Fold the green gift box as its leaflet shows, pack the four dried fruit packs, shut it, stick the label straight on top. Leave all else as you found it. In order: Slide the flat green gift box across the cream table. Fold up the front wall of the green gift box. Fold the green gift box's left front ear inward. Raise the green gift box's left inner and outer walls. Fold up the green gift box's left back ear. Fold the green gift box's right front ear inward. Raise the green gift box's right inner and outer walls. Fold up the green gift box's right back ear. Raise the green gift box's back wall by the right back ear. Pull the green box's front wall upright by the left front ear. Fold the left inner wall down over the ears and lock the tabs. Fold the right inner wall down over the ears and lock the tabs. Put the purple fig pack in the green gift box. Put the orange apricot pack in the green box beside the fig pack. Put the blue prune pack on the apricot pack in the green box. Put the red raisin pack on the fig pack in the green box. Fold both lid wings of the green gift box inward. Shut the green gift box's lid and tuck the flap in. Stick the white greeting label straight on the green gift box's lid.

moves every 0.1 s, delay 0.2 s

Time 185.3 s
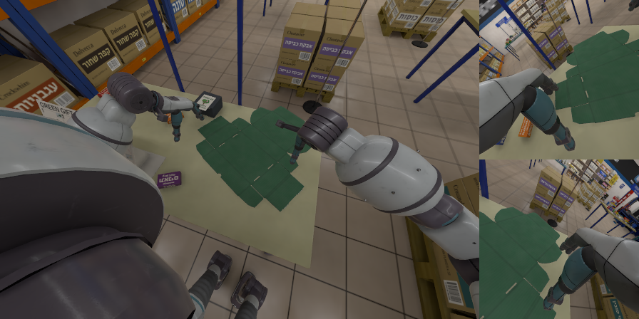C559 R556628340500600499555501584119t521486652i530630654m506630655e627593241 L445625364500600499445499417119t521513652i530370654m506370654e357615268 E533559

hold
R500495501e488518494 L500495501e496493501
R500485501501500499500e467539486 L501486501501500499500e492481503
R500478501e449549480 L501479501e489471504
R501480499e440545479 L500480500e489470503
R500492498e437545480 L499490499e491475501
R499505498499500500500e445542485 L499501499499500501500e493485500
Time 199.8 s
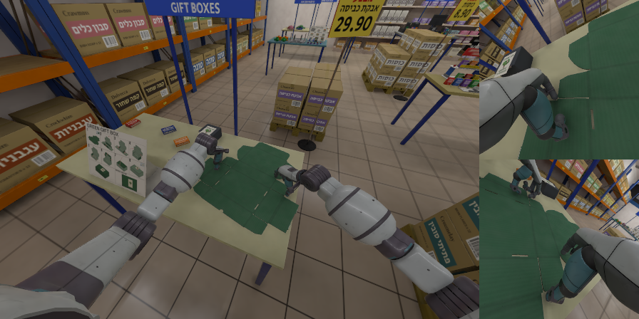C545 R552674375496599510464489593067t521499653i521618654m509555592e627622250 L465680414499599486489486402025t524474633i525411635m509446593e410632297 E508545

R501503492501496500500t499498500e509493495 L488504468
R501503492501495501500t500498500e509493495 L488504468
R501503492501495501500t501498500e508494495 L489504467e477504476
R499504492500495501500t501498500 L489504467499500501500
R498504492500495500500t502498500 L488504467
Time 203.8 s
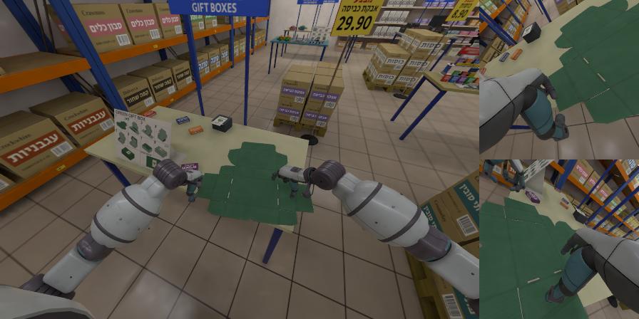C545 R548660362494599509440489579068t521498653i521618654m509555592e638610247 L445666356498599485487485402025t524474633i525410635m509446593e370633253 E508545

hold
hold
hold
hold
hold
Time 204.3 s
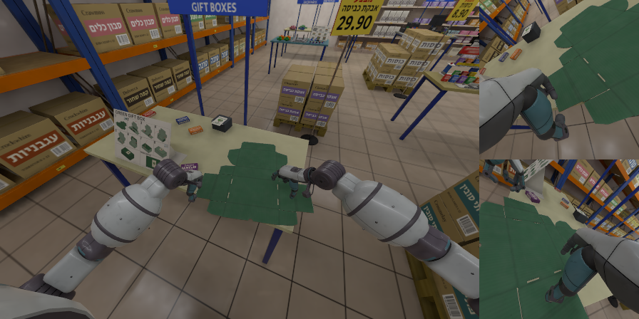C545 R548660362494599509440489579068t521498653i521618654m509555592e639610248 L446666356498599485487485402025t524474633i525410635m509446593e371633254 E508545

hold
Le508507496
Le520517491
Le529524487
Le532525487
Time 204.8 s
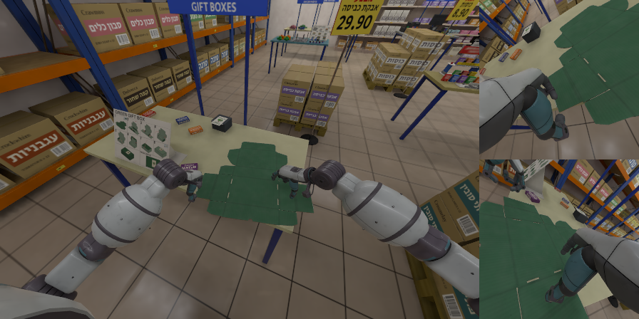C545 R548660362494599508440489579068t521498653i521618654m509555592e639610248 L446666357498599485487485402025t524474633i525410635m509446593e372634253 E508545

Le534524488
Le535523489
L500501499e537521490
Le538520491
Le539518492
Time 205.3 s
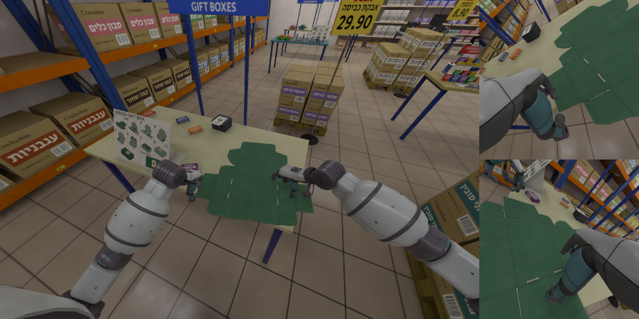C545 R548660362494599508440489579068t521498653i521618654m509555592e638610248 L446666356499599485487485402025t524474633i525410635m509446593e387645247 E508545

Le539517493
Le540515494
L500501499e541513494
Le542511496
Le542510497
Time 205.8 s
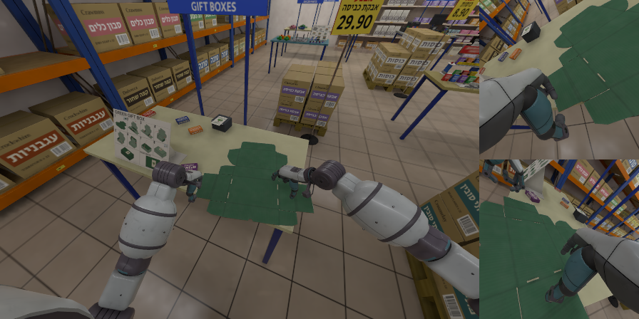C545 R548660362494599508440490579068t521498653i521618654m509555592e638610248 L446666356499599485487485402025t524474633i525410635m509446593e407654242 E508545

Le542509498
L500500500e531505499
L500500500
hold
hold
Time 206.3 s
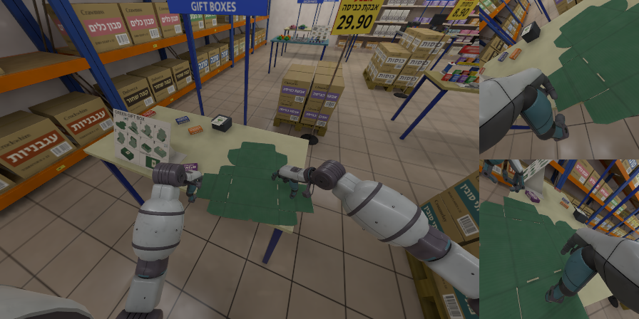C545 R548660362494599508440489579068t521498653i521618654m509555592e638610248 L445666356499599485487485402025t524474633i525410635m509446593e427659241 E508545

Re497505498 L500500500499500500500
Re490515494
Re483525491
Re479530489
Re476532489
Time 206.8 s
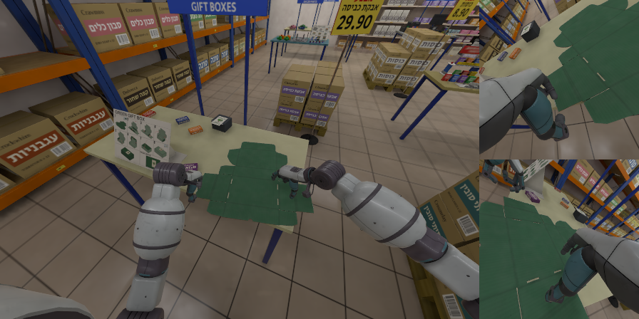C545 R548660362493599508440489579068t521498653i521618654m509555592e637612247 L446666356498599484487484402025t524474633i525410635m509446593e427659241 E508545

Re473531490
Re471531490 L500500500
Re469530491
Re467530492
Re464529493
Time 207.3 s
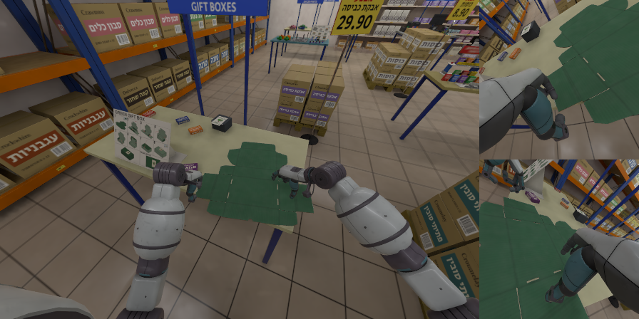C545 R548660362493599508440489579068t521498653i521618654m509555592e625627241 L446666356498599484487484402025t524474633i525410635m509446593e427659241 E508545

R500500500e462528494
Re462525495
Re474516497
R500500500
hold
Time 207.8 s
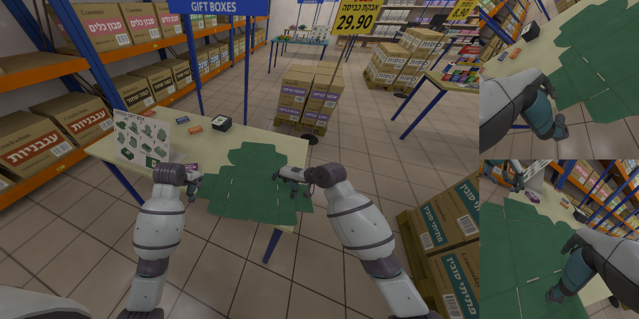C545 R548660362493599508440489579068t521498653i521618654m509555592e607642237 L446666356498599484487484402025t524474633i525410635m509446593e427659241 E508545

hold
hold
hold
R494502504499493499500 L516501492507502499500e481500480
R489504508499485498500 L533502484514504497500e465498462
R486504511499481497500 L543504477517506496500e470498449
